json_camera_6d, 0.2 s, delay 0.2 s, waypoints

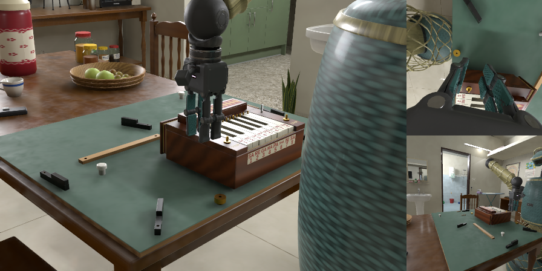R 0 -15 989, -3 93 37, -59 -32 74, 34. Base. Camera 508, 3 -93 -36
{"arm": {"position": [0.000, -0.015, 0.989], "rotation": [-0.805, 0.203, -0.557, -0.592, -0.316, 0.741], "gripper": 0.034}, "base": [0.000, 0.000, 0.000]}

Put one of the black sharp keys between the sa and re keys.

{"arm": {"position": [-0.030, 0.002, 0.941], "rotation": [-0.573, 0.283, -0.769, -0.819, -0.236, 0.524], "gripper": 0.034}, "base": [0.000, 0.000, 0.000]}
